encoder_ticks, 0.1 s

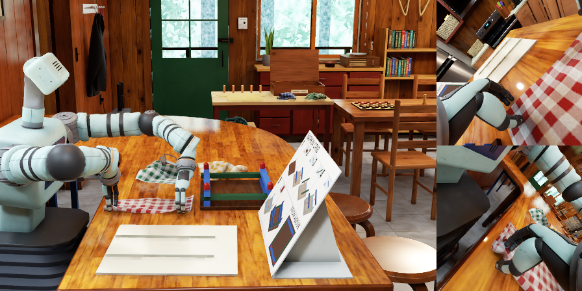R joints 98 72 -86 143 104 -44 12, 314 -71 1021, 1 1 -100, -1 100 0, 30, tips 13 18 104, 18 61 105, 4 61 105. L joints 96 32 -78 76 130 -63 -15, 533 -73 1018, 0 0 -100, -1 100 0, 31, tips 13 -18 104, 17 -61 105, 4 -61 105. Torso joints 263. Base. Camera 695 -1695 1626, -3 97 -24, 100 3 0
3158,2868,1067,3677,3233,1545,2184,30,13,18,104,18,61,105,4,61,105,3144,2409,1163,2918,3522,1336,1877,31,13,-18,104,17,-61,105,4,-61,105,263,0,0,2048

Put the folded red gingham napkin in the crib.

3153,2877,1068,3677,3240,1544,2172,30,13,18,104,18,60,105,4,61,105,3145,2402,1163,2910,3520,1337,1878,31,13,-18,104,17,-61,105,4,-61,105,263,0,0,2048
